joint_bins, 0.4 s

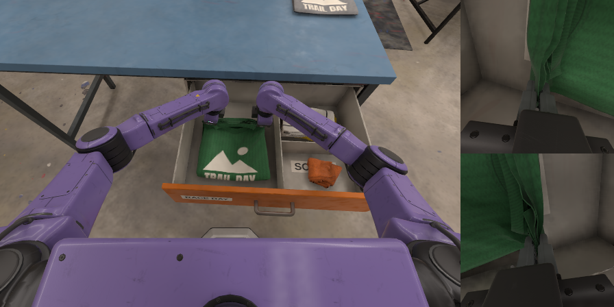R joints 53 24 114 76 -107 -93 -13, 598 -125 671, 24 -1 -97, 97 -5 24, 9. L joints 63 13 99 64 -104 -96 -12, 609 84 672, 25 18 -95, -97 10 -24, 8. Torso joints 650. Base. Head 0 63. Camera 114 0 1345, 45 0 -89, 0 -100 0

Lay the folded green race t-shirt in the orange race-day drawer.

126 118 128 105 113 149 113 13 127 114 123 99 115 152 113 14 128 128 128 128 128 128
